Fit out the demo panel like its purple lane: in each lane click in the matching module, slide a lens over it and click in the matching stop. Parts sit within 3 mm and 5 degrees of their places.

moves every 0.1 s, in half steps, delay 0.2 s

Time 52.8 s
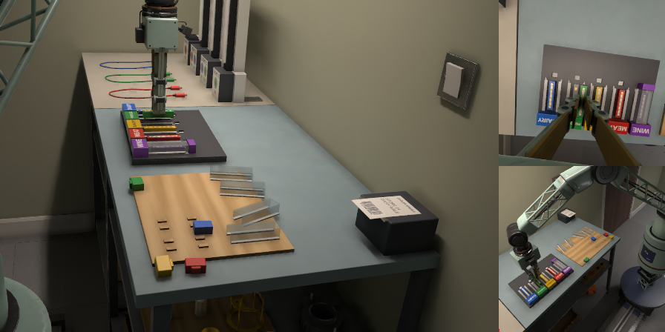C525 R449628612501600498528498404015e434488510

hold
hold
hold
hold
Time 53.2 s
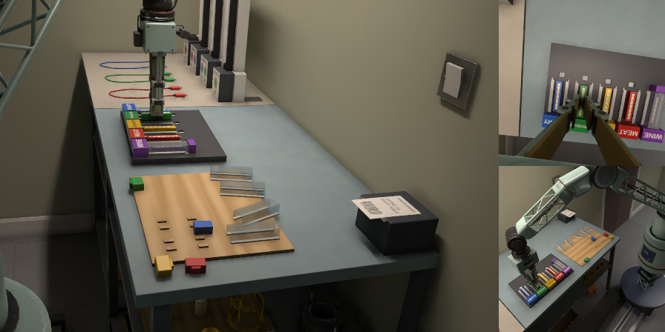C525 R448630614500600500528500404015e435489511

hold
R502500499
hold
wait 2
R500506500
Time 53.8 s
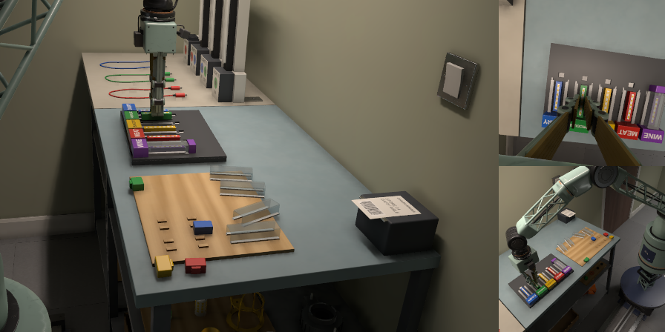C525 R448630614500600501528500404015e435489511

R500514500
R500518500
R500512500
R500508500
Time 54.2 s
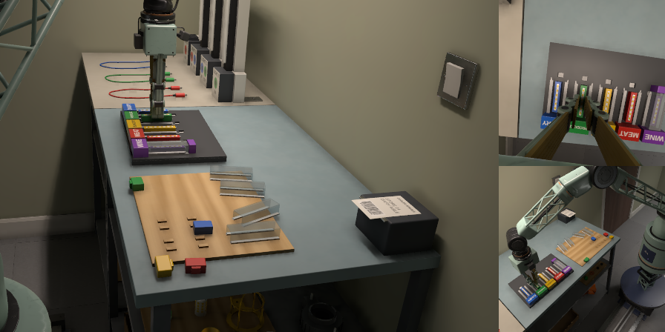C525 R448632614500600500528500404015e435490512

R500508500
hold
hold
R500510500
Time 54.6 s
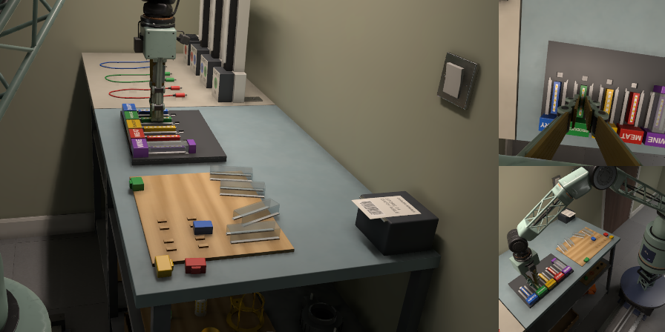C525 R448634614500600501528501404015e435490512

R500518500
R500524500
R500530500
hold
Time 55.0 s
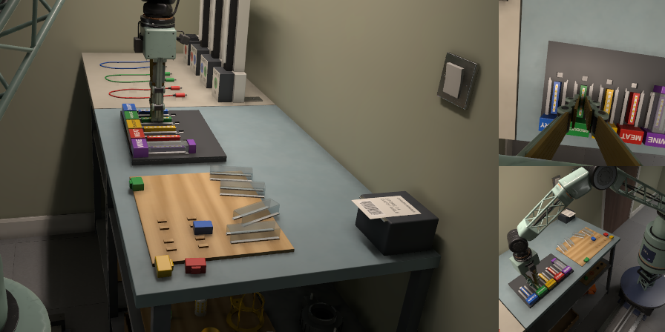C525 R448634614500600501528501404015e435491512

R502526499
R502512499
R502498499
R500494500
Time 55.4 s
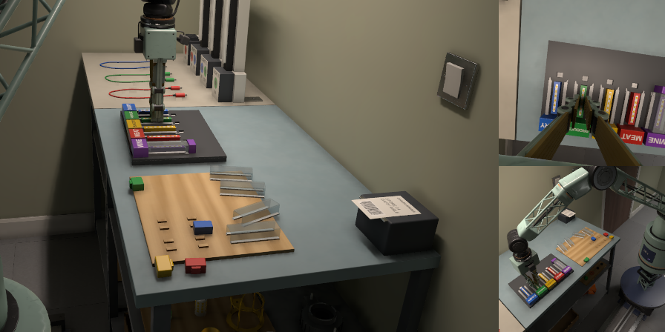C525 R448634614500600501528500404015e435491512

hold
R502496499
R502498499
hold
hold
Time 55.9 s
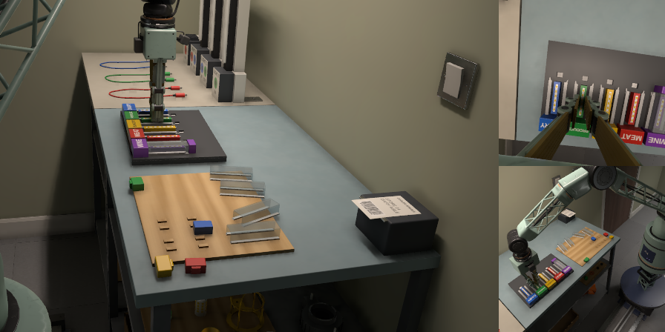C525 R448634614500600501528501404015e435491512

R502500499500500500510
R502498499500500500506
hold
hold
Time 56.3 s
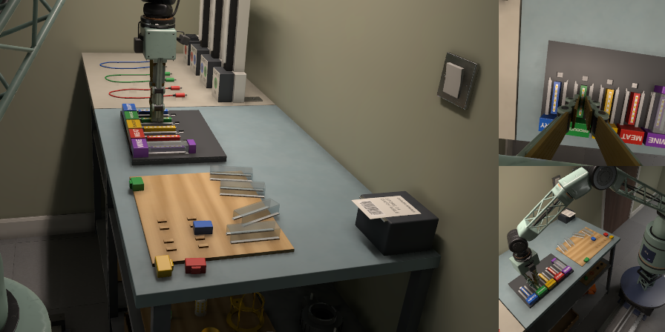C525 R449634614500600501528500404025e435490512

hold
hold
R498500501500500500507
hold
hold
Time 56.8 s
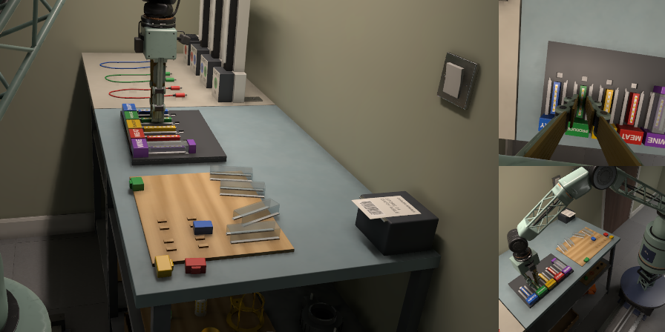C525 R448634614500600501528501404021e435490512

hold
R506494494
R512482484
R524472466500502500523
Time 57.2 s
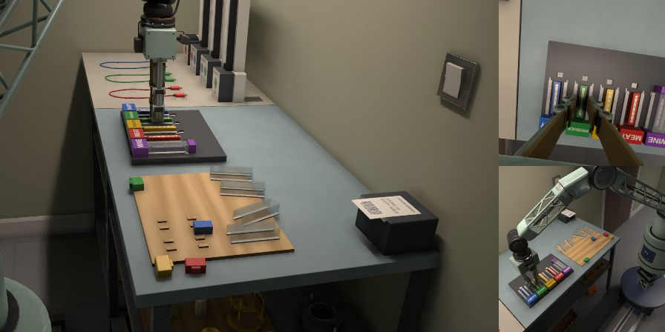C525 R449633614500600501528500404028e435490512

R537470444500504500500
R551474427500506500500
R556478417498506501500
R560482415497506499500
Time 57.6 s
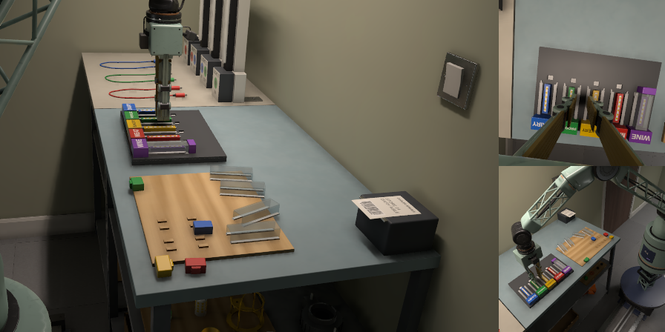C525 R456628603501600502526502403041e439479504

R560486415496506500500
R559488414496508500500
R561492413496508500500
R560492411496508500500
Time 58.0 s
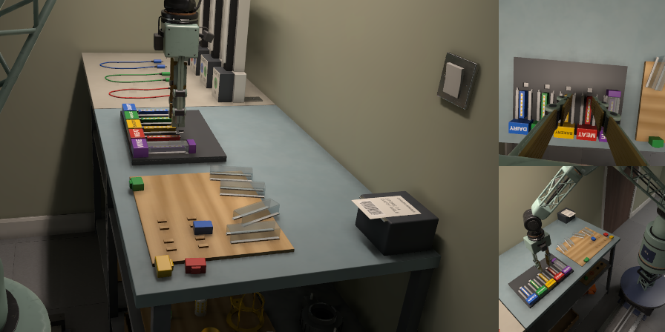C525 R468625585500600502521502402051e446468493

R561494413497508499500
R562496414497508499500
R561498413496508500500
R561498413495508499500
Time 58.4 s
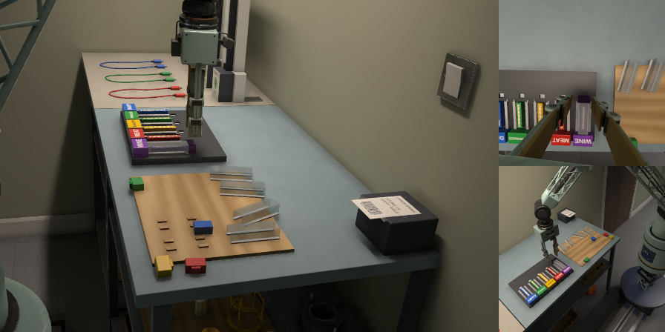C525 R481623566500600502515502401051e453459482

R560500415495506499500
R559502414496506500500
R563506413497508499500
R561508413497508499500
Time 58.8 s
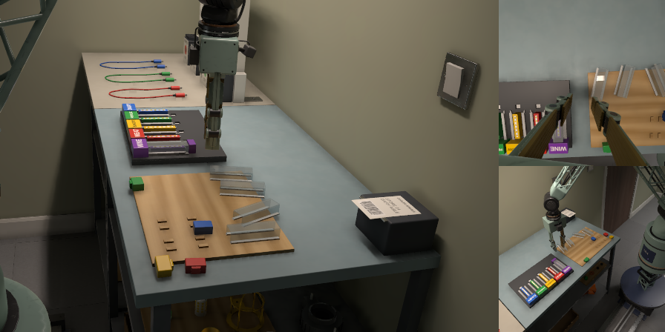C525 R493623548499600502510502401051e460453472

R558510416496506498500
R553514424495506499500
R543518439
R533522456497502499500
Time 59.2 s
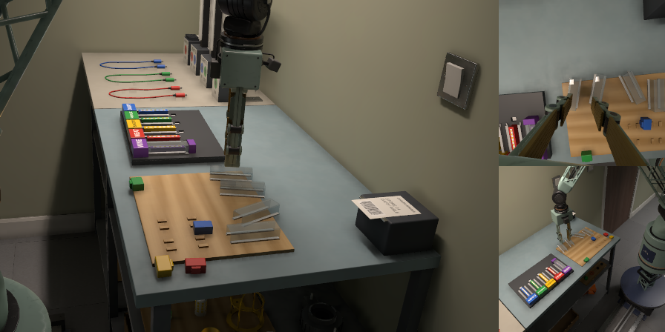C525 R505625530499600502505502400051e468450463

R521522472
R510518485
hold
hold
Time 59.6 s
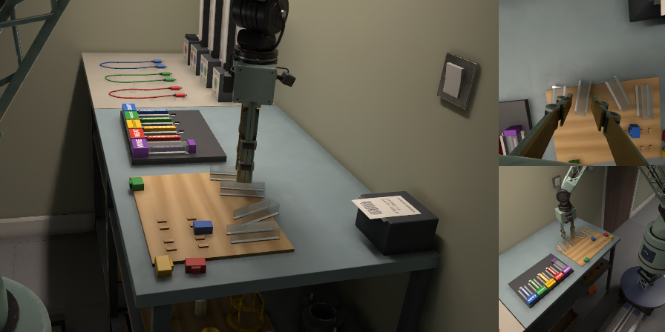C525 R510630523499600501504501400051e473451462

hold
R499514498499502498500
R496526498
R497528499
